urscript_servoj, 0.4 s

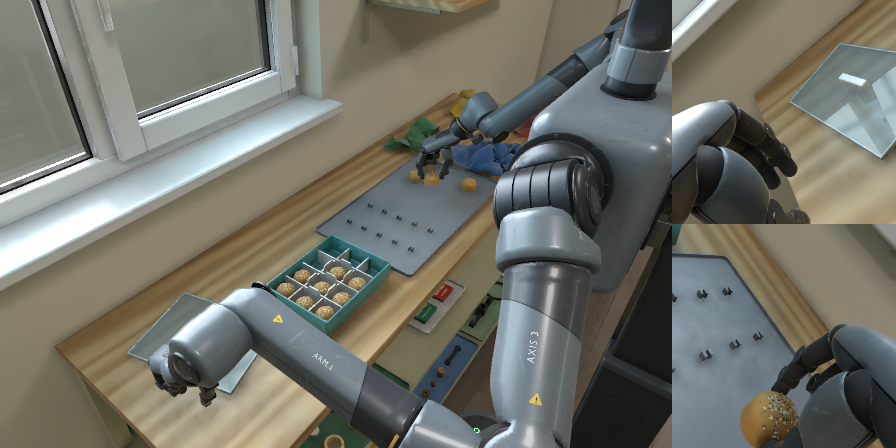R joints 48 96 -88 119 43 -14 42, 500 -333 112, 1 0 -100, 89 45 1, 21, tips 16 21 123, 26 72 125, 6 44 66, -13 41 59. L joints -29 48 29 117 60 -64 -5, 399 540 168, 0 0 -100, -100 0 0, 29, tips 17 -24 123, 26 -70 125, 6 -70 124, -13 -40 67. Torso joints 714. Base. Camera -57 740 801, 52 -62 -59, -77 -64 -1
servoj([0.8355, 1.6723, -1.5416, 2.0729, 0.7581, -0.2443, 0.7247]) # right
rq_move(200) # right
set_thumb([0.016, 0.021, 0.123]) # right
set_index([0.026, 0.072, 0.125]) # right
set_middle([0.006, 0.044, 0.066]) # right
set_ring([-0.013, 0.041, 0.059]) # right
servoj([-0.5099, 0.8399, 0.5128, 2.0507, 1.0519, -1.1256, -0.0904]) # left
rq_move(178) # left
set_thumb([0.017, -0.024, 0.123]) # left
set_index([0.026, -0.070, 0.125]) # left
set_middle([0.006, -0.070, 0.124]) # left
set_ring([-0.013, -0.040, 0.067]) # left
set_torso([0.714])
set_base([0.000, 0.000, 0.0000])

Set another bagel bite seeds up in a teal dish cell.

servoj([0.8392, 1.4782, -1.4805, 2.1039, 0.5688, -0.4170, 0.9052]) # right
rq_move(239) # right
set_thumb([0.018, 0.030, 0.121]) # right
set_index([0.025, 0.063, 0.123]) # right
set_middle([0.006, 0.045, 0.063]) # right
set_ring([-0.013, 0.042, 0.057]) # right
servoj([-0.5094, 0.8396, 0.5118, 2.0497, 1.0516, -1.1247, -0.0910]) # left
rq_move(177) # left
set_index([0.026, -0.070, 0.124]) # left
set_middle([0.006, -0.069, 0.124]) # left
set_base([0.000, 0.000, 0.0002])
